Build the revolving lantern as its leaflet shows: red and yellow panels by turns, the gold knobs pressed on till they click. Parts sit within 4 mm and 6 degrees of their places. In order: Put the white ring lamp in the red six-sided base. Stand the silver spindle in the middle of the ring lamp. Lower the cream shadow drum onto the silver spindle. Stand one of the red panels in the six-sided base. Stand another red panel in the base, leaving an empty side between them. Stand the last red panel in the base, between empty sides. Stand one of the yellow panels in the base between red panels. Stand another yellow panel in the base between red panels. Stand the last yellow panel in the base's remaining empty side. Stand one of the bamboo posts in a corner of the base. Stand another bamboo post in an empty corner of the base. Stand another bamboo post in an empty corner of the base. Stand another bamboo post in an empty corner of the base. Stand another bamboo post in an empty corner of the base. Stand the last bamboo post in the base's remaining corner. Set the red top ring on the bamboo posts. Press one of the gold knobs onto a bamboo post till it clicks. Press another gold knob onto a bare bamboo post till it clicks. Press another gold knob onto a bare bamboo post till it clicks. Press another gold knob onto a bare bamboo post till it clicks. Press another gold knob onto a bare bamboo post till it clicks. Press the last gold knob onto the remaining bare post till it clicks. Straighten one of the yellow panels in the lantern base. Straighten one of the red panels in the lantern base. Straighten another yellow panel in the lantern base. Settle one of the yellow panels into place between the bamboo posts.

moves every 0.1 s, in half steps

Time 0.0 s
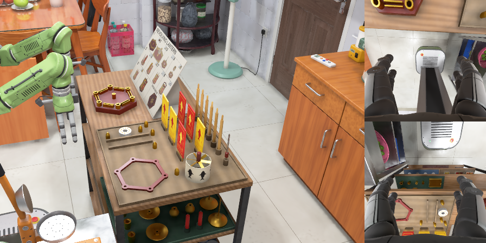C534 R404717562500600500465500593126t518426647i518574647m482574647r482426647e337680534 L389717629500600500535500406126t518574647i518426647m482426647r482574647e317680629

R497500499 L497500499
R499494498 L497494499
R500480500e500482500 L498480501e500482500
R498464501e500466500 L500464500e500466500
R497452499e500454500 L499452498e502458499
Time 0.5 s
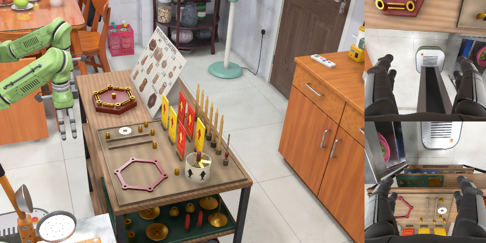C534 R404712562500600500465500594126t518426647i518574647m482574647r482426647e337676534 L389712629500600500535500406126t518574647i518426647m482426647r482574647e317676629

R497450499e500452500 L497450499e502456499
R497452499e500454500 L498452501e500456500
R498454501e500456500 L498454501e500456500
R500454500e500456500 L499454498e500456500
R499462498e500460500 L499460498e497456499
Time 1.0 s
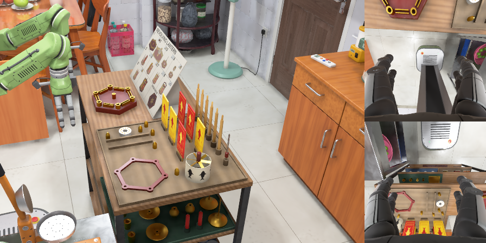C534 R404698562500600500465500594126t518426647i518574647m482574647r482426647e338664534 L389698629500600500535500406126t518574647i518426647m482426647r482574647e317664629

R497476499e497472499 L497474499e497468499
Le496486500
hold
L500500500
hold
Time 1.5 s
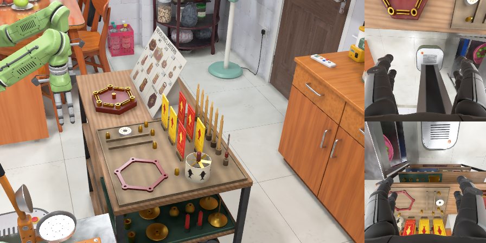C534 R404696562500600500465500594126t518426647i518574647m482574647r482426647e337660534 L389696629500600500535500406126t518574647i518426647m482426647r482574647e317660629

hold
L508500516500494500500
L519504535500488500500
L530508559500480500500
L536512581500474500500
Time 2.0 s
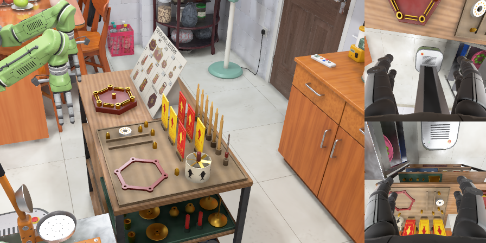C534 R404696562500600500465500594126t518426647i518574647m482574647r482426647e337660534 L394698638499600500545500411126t518574647i518426647m482426647r482574647e321660630

L533512598502470499500
L523514606502468499500
L512514610501468497500
R497498499 L502512609501470497500
L489512608502470499500
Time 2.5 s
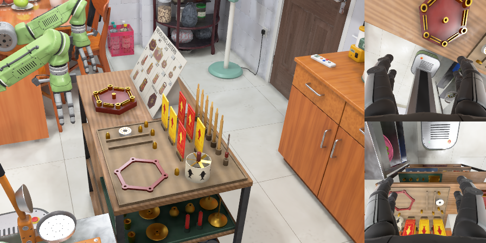C534 R404696562500600500465500594126t518426647i518574647m482574647r482426647e337660534 L398702667500600499569499427126t518574647i518426647m482426647r482574647e330662637

L478512608503468498500
L467514606503468498500
L457514602503468501500
L447512597503470501500
L438512593502470499500
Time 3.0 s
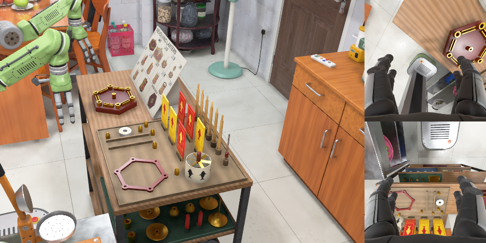C534 R404696562500600500465500594126t518426647i518574647m482574647r482426647e337660534 L387706695500600499587499450126t518574647i518426647m482426647r482574647e331664646

L428514585502468499500
L421512578503468501500
L415512567503470501500
L412512559501472502500
L417512545501474502500
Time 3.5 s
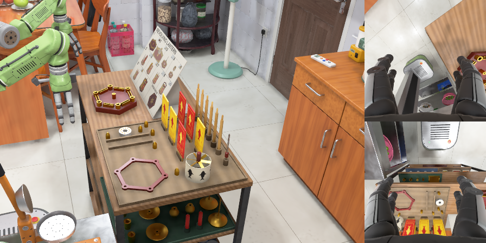C534 R404696562500600500465500594126t518426647i518574647m482574647r482426647e337660534 L365710714501600499597499477126t518574647i518426647m482426647r482574647e325666652

L427510534501478502500
L444506521501484502500
L462504512501488502500
L480502503
hold
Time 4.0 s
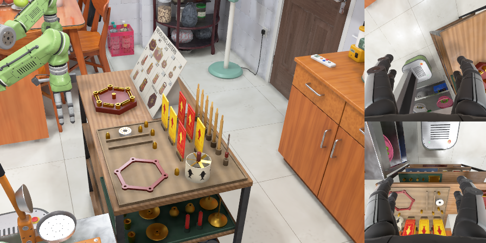C534 R404696562500600500465500594126t518426647i518574647m482574647r482426647e337660534 L354712718500600499599500488126t518574647i518426647m482426647r482574647e321668652

hold
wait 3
R496498498 L498496497
hold
R498498497
hold
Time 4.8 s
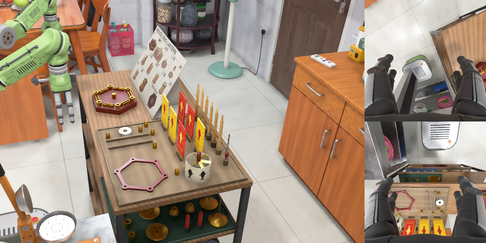C534 R404696562500600500465500593126t518426647i518574647m482574647r482426647e337660534 L355711718500600500599500488126t518574647i518426647m482426647r482574647e321668651

L497498499
B501500501
B507496507
B519491518
B532485531
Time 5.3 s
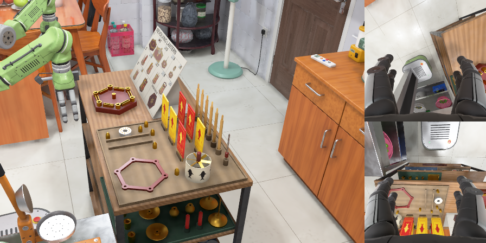C534 R406695564500600500462500593126t518426647i518574647m482574647r482426647e342660534 L353711719501600500600499490126t518574647i518426647m482426647r482574647e323668651

B542481541
B548478547
B549477548
B546479544
B538482538
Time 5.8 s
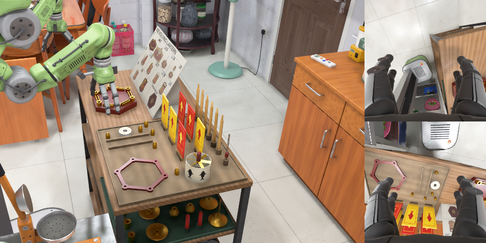C534 R439697581499600500446499584126t518426647i518574647m482574647r482426647e375660539 L359711724499600500600501508126t518574647i518426647m482426647r482574647e337668652

B527487528
B514494515
hold
hold
hold
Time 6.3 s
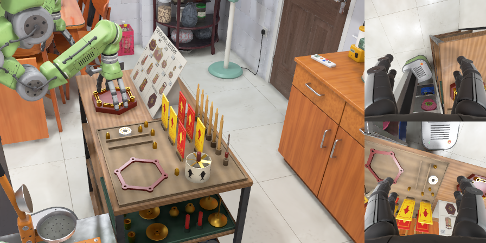C534 R442696586500600500443500582126t518426647i518574647m482574647r482426647e385660542 L357711725500600500599500512126t518574647i518426647m482426647r482574647e341668652

hold
hold
hold
hold
hold
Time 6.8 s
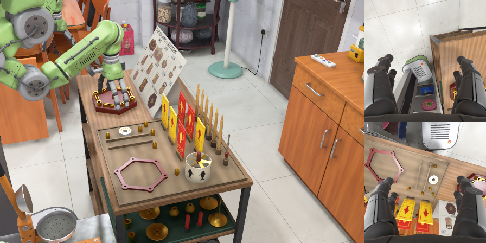C534 R444696586500600500443500582126t518426647i518574647m482574647r482426647e385660542 L358711725500600499599500512126t518574647i518426647m482426647r482574647e341668653

hold
R493512504500494500500t500503500i500497500m500497500r500503500
R497530514500486500500t500509500i500491500m500491500r500509500
R498548523502478499500t500512500i500488500m500488500r500512500
R496562528502470499500t500510500i500489500m500489500r500511500
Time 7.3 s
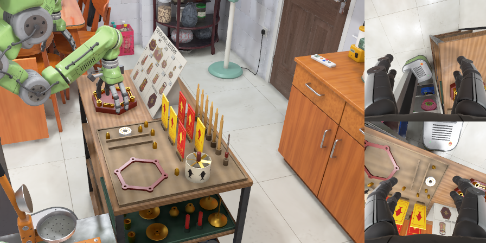C534 R442704590500600500433500575111t518437647i518563647m482563647r482437647e386664543 L358711725500600500599500512126t518574647i518426647m482426647r482574647e341668653

R495564529501466497500t500507500i500489500m500489500r500511500
R494556528502464496500t500505500i500489500m500489500r500511500
R495542522503464498500t500505500i500489500m500489500r500511500
R498532515502464499500t500506500i500489500m500489500r500511500
R505524511502464499500t500507500i500489500m500489500r500511500
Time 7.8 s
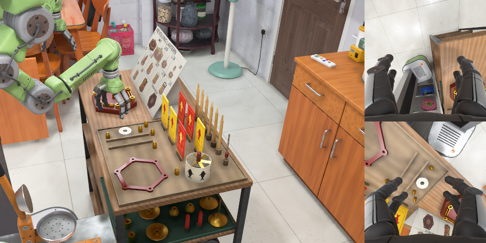C534 R442716596501600500414501551088t518445647i518548647m482548647r482452647e388673543 L358711725500600500599500512126t518574647i518426647m482426647r482574647e341668653

R509520511502462499500t500508500i500496500m500496500r500504500
R511522510500462500500t500509500i500496500m500496500r500504500
R511524510499464498500t500509500
R512528509502464499500t500505499i500486498m500486498r500514498
R515528509502464499500t500498500i500499500m500499500r500501500
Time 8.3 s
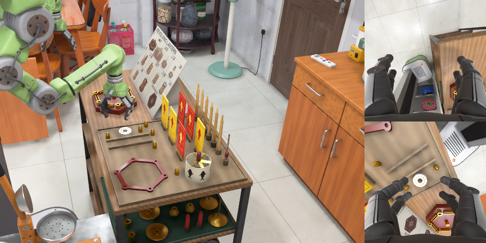C534 R445724600501600501401500515062t518458647i518536646m482536646r482464646e390675546 L358711725500600500599500512126t518574647i518426647m482426647r482574647e341668653

R515530509500464500500t500501500i500502500m500502500r500498500
R515532509498464501500e513516513 Le500498500
R517534508498464501500
R517534508500464500500
R513532506500466500500
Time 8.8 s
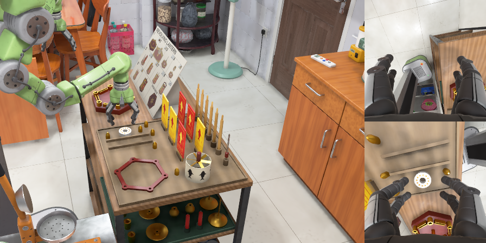C534 R450733603499600499402499481066t518459647i518541647m482541647r482459647e394678550 L358711725500600500599500512126t518574647i518426647m482426647r482574647e341667653

R509532504500470500500
R506524501502478499500
R503518501503484498500
R501512497
R499510498
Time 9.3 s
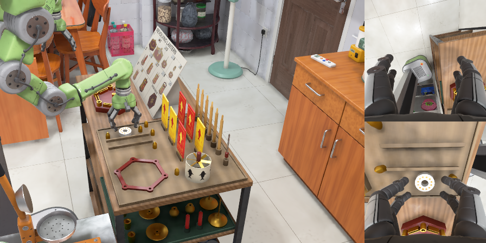C534 R451739603500600500406500466066t518459647i518541647m482541647r482459647e395679550 L358711725500600500599500512126t518574647i518426647m482426647r482574647e341667653

R499506498
R499504498
hold
R499500498500498500500
hold
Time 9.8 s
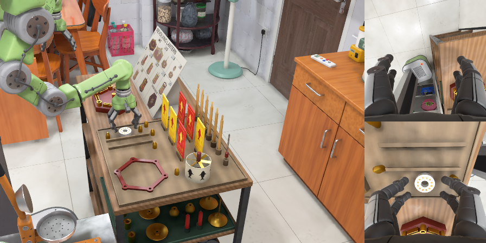C534 R451740603500600500406500465066t518459647i518541647m482541647r482459647e395680550 L358711725500600500599500512126t518574647i518426647m482426647r482574647e341667653

hold
R498514501t500503500i500497500m500497500r500503500
R498530504t500505500i500495500m500495500r500505500
R499534503t500505500
R500528500t500505500i500495500m500495500r500505500
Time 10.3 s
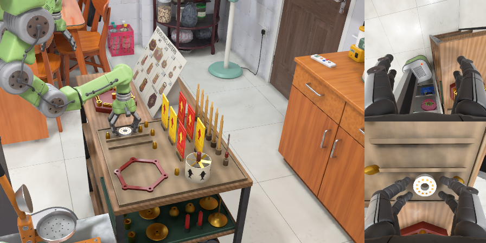C534 R451746604500600500406500465058t518464647i518537647m482537647r482463647e395681551 L358711725500600500599500512126t518574647i518426647m482426647r482574647e341667653

R500516500t500505500i500495500m500495500r500505500
R499508498t500505500i500495500m500495500r500505500
Rt500505500i500495500m500495500r500505500
Rt500506500i500495500m500495500r500505500
Rt500506500i500495500m500495500r500505500
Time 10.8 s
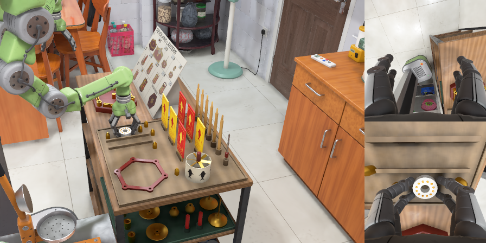C534 R451747605500600500406500465042t518472647i518530647m482530647r482470647e395682551 L358711725500600500599500512126t518574647i518426647m482426647r482574647e341667653

Rt500506500i500495500m500495500r500505500
Rt500506500i500495500m500495500r500505500
Rt500506500i500495500m500495500r500505500
Rt500501500i500499500m500499500r500506500
Rt500505498i500494498m500494498r500506498
Rt500511496i500485495m500485495r500514495
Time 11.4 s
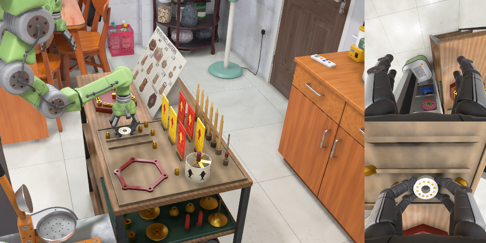C534 R451747605500600500406500465034t518477647i518526647m482526647r482476647e395682551 L358711725500600500599500512126t518574647i518426647m482426647r482574647e341667653

Rt500513495i500481494m500481494r500516494
Ri500483495
R499496498r500513496
R499484498500502500500m500484495
R497472502
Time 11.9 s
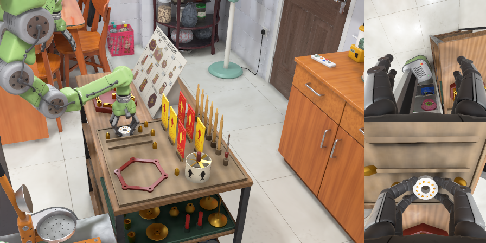C534 R451746604500600500406500465029t519479646i518523646m482524646r482478646e395682551 L358711725500600500599500512126t518574647i518426647m482426647r482574647e341667653

R490466522500502500500
R485464547
R480456569502496496500
R474452582506490494500
R471454593505482497500
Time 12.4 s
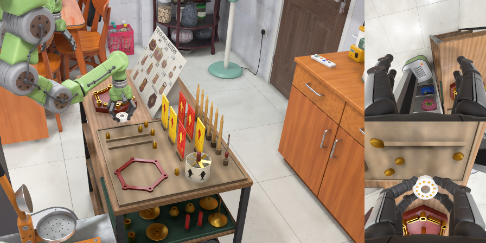C534 R447736619503600502407503463028t519479646i518522646m482524646r482479646e398679556 L358711725500600500599500512126t518574647i518426647m482426647r482574647e341667653

R470462599503476501500t499513496i500485495m500482494r500514496
R468474600501480502500t499515495i500482494m500479493r500516495
R464486600503486501500t499516494i500480493m500477492r500519493
R464494600
R464500600503496501500
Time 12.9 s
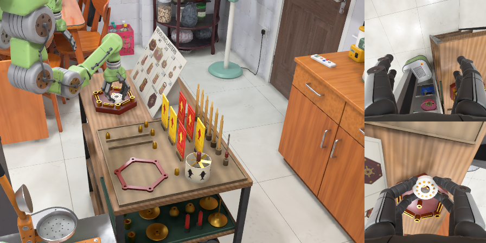C534 R438730644503600503414504450028t519479646i518523646m482523646r482478646e404675575 L358711725500600500599500512126t518574647i518426647m482426647r482574647e341667653

R469508595499494503500i501479492m501478492
R477512585498490504500
R485512566498490504500
R490512544498490501500
R497512521
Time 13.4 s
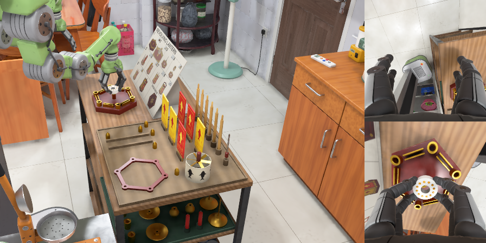C534 R431733667500600499418500443028t519479646i518523646m482523646r482478646e406669594 L358711726500600500599500512126t518574647i518426647m482426647r482574647e341667652

R499510503
R500506496t499514495i501482494m501482494r501517494
R500504496503500501500t499511496i501486495m501485495r501513495
Ri501486495m501485495r501513495
Ri501486495m501485495r501514495
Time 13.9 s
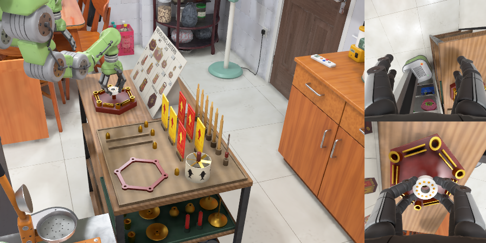C534 R431735668500600500418500442029t519478646i518523646m482523646r482478646e407669594 L358711725500600500599500512126t518574647i518426647m482426647r482574647e341667652

Ri501485495m501485495r501514496
Ri501485495m501485495r501514496
Ri501485495m501485495r501514496
Ri501486495m501485495r501514496
Ri501486495m501485495r501514496
R501496497i501486496m501485495r501514496
Ri501486496m501485495r502514496
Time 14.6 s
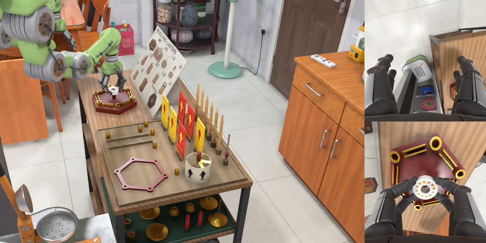C534 R431735668500600500418500442029t519478646i518523646m482523646r482477646e407669594 L358711725500600500599500512126t518574647i518426647m482426647r482574647e341667652

R501498497i502486496m502485495r502514496
Rt498512496i502485496m502485495r502514496
Ri502485496m502485495r502514496
R500500496i502485495m502485495r502514496
R501506497i502485495m502485495r502514496
R502508499i502485495m502485495r502514496
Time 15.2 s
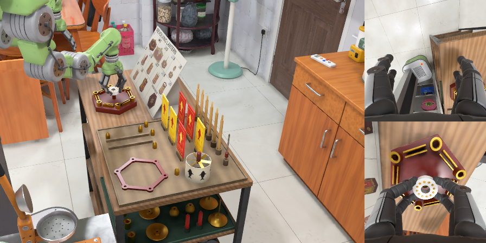C534 R431735668500600500418500442029t519478646i518523646m482523646r482478646e407669594 L358711725500600500599500512126t518574647i518426647m482426647r482574647e341667652

R502508499i502485495m502485495r502514496
R499510498i502485495m502485495r502514496
R498510497i502485495m502485495r502514496
R498514497i502485495m502484495r502514496
R500518496i502485495m502484495r502514496
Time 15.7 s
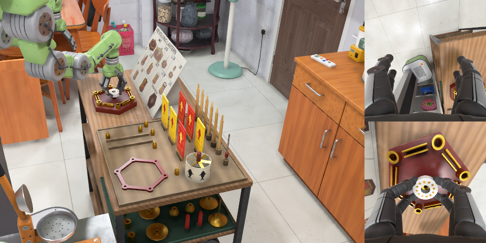C534 R431739668500600500418500442029t519478646i518523646m482523646r482478646e407670595 L358711725500600500599500512126t518574647i518426647m482426647r482574647e341667652

R500520496i502485495m502485495r502514496
R501520497i502485495m502485495r502514496
R499516498i502485495m502485495r502514496
R499506498i502485495m502484495r502514496
Ri502485495m502484495r502514496
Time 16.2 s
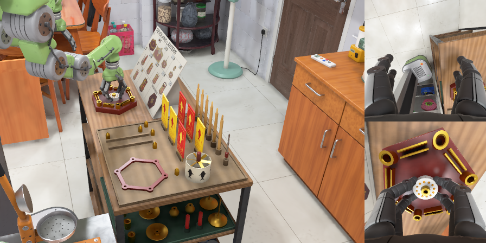C534 R431743668500600500418500442029t519478646i518523646m482523646r482478646e407671595 L358711725500600500599500512126t518574647i518426647m482426647r482574647e341667652

Ri502484495m502483495r502515496
Ri502486496m502485495r502514496
Ri502486496m502485495r502514496
Rt499509497i502489497m502488496r502510497
Rt500503499i501496499m501496499r501504499
Rt500499500i500501500m500501500r500499500
Rt500499500i500501500m500501500r500499500
Rt500498500i500502500m500502500r500498500
Rt500498500i500502500m500502500r500498500
Rt499494500i500506500m500506500r500495500
Rt499489500i500511500m500511500r500490500
Ri500512500m500512500
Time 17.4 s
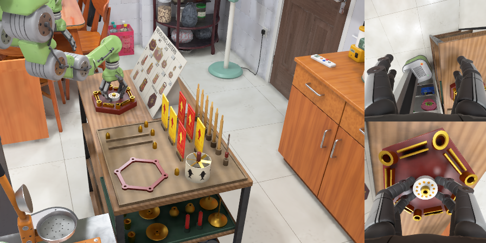C534 R431743668500600500418500442044t519470647i518529646m482530646r482471646e407671595 L358711725500600500599500512126t518574647i518426647m482426647r482574647e341667652

Rt500496500i500511500m500510500r500495500
R499496498m500507500
R501482497
R502464496i500498500m500498500
R507454489497500499500i500495500m500495500
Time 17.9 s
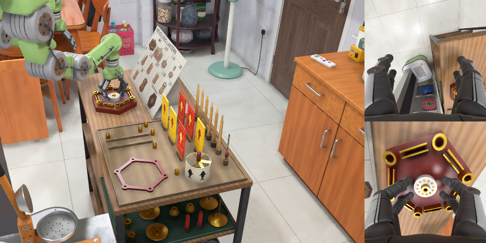C534 R432740668500600500418500442058t519466647i518540646m482540646r482466646e407671594 L358711726500600499599500512126t518574647i518426647m482426647r482574647e341667652

R514450477494498499500
R528442459492494498500i500496500m500496500
R542434446490492499500
R549432434493492497500e511474472 Le501502502
R553434429497494495500
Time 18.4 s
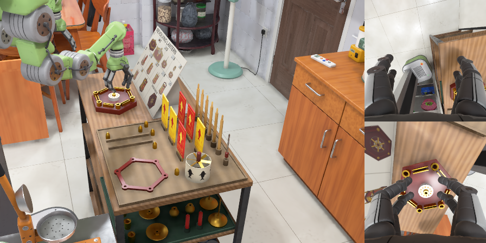C534 R439726659502600495421499439053t519466647i518534646m482534646r482466646e409667589 L358711725500600499599500512126t518574647i518426647m482426647r482574647e341668653

R555438426497496492500
R557446425497498492500
R561450424496500490500
R566456424496502490500
R568460424495502492500
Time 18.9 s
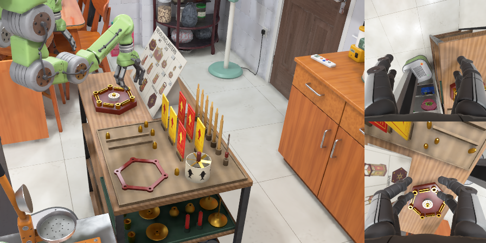C534 R457709638510599495422505437052t519466647i518534646m482534646r482466646e410663577 L358711725500600499599500512126t518574647i518426647m482426647r482574647e341668653

R570462423493502493500
R570464423491500494500
R570466423490498495500
R570470419489496497500
R568474415489496497500
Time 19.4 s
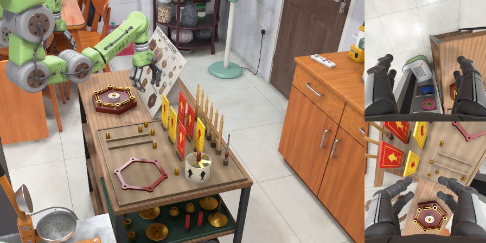C534 R476700618515598489423504436052t519466647i518534646m482534646r482466646e415658571 L358711725500600499599500512126t518574647i518426647m482426647r482574647e341668653

R565478415489496497500
R565484415490496499500
R568488415492496498500
R569494417491496496500
R571500421492494495500
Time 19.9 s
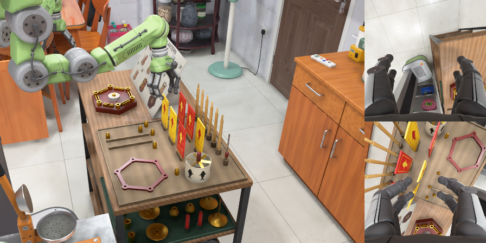C534 R493697598516597482426500433052t519466647i518534646m482534646r482466646e421655566 L358711725500600500599500512126t518574647i518426647m482426647r482574647e341668653

R573502421494492494500
R577500424494492494500e535494485 Le501502502
R579500427494490494500e539494487
R583502432496490493500e544494487
R585504435496492493500
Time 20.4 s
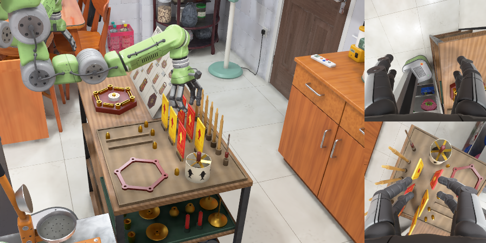C534 R516697576521595478431499427052t519466647i518534646m482534646r482466646e432653562 L358711725500600500599500512126t518574647i518426647m482426647r482574647e341668653

R586506437495494492500
R585512440495496492500
R588520445496498490500
R588524452496496490500
R584526464496494490500
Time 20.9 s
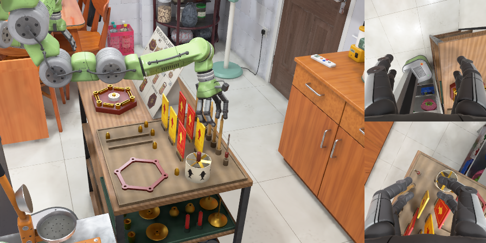C534 R541702561527593474434498425052t519466647i518534646m482534646r482466646e448650560 L358711725500600500599500512126t518574647i518426647m482426647r482574647e341668653

R577526476496494490500
R560524486497496492500
R541520493497498492500
R519514500
R504508502
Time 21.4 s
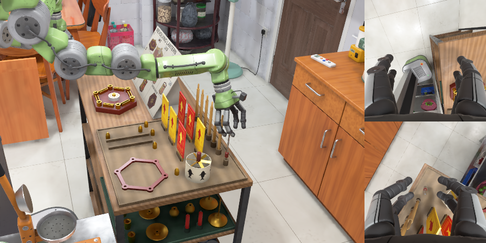C534 R555708557532591472436499423052t519466647i518534646m482534646r482466646e459646559 L358711725500600500599500512126t518574647i518426647m482426647r482574647e341668653

R497504502
R496504500
hold
R498500501
hold
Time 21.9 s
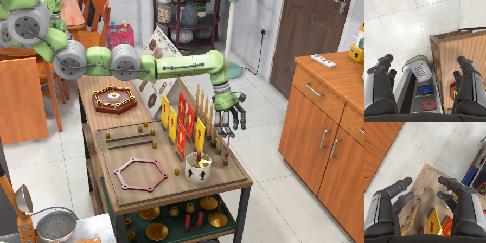C534 R555709557533591473436500423052t519466647i518534646m482534646r482466646e459647560 L358711725500600500599500512126t518574647i518426647m482426647r482574647e341668653

hold
hold
hold
R496498500
hold
R496498500
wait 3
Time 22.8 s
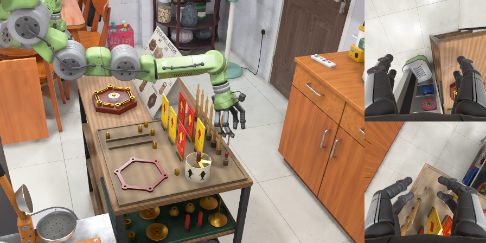C534 R555709557533591473436500423052t519466647i518534646m482534646r482466646e458648560 L358711725500600500599500512126t518574647i518426647m482426647r482574647e341668653

R496516498t500505500i500495500m500495500r500505500
R494532499
R494534499t500505500
R497526499502500499500t500505500i500496500m500495500r500505500
R497516499t500505500i500496500r500505500
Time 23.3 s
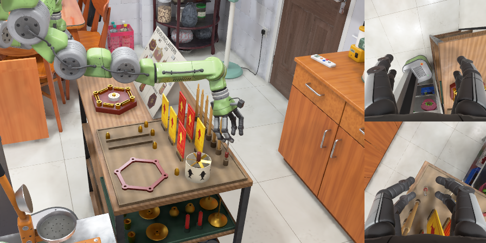C534 R555716557532591473436500423041t519472647i518529646m482529646r482471646e458650560 L358711725500600500599500512126t518574647i518426647m482426647r482574647e341668653

R496506498t500505500i500496500m500496500r500505500
Rt500505500i500496500m500496500r500505500
Rt500505500i500496500m500496500r500505500
Rt500505500i500496500m500496500r500504500
Rt500505500i500496500m500496500r500504500
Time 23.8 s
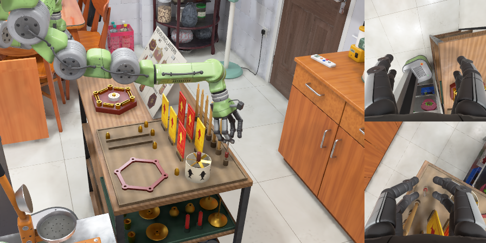C534 R554717557533591473436500423027t519480647i518523646m482523646r482478646e458650559 L358711725500600500599500512126t518574647i518426647m482426647r482574647e341668653

Rt500505500i500496500m500496500r500504500
Rt500505500i500496500m500496500r500504500
Rt500505500i500496500m500496500r500504500
Rt500505500i500496500m500496500r500504500
Rt500505500i500496500m500496500r500504500
